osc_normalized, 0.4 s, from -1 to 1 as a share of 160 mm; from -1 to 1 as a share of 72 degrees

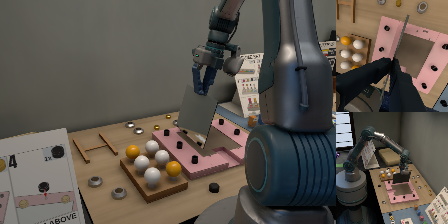R 540 -147 209, 0 22 -98, 5 -98 -22, 3. Base. Camera -206 335 514, 83 -40 -39, -42 -91 4

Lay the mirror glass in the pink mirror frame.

[-0.061, -0.010, -0.107, -0.005, -0.036, -0.009, 1.00, 0.000, 0.000, 0.000]
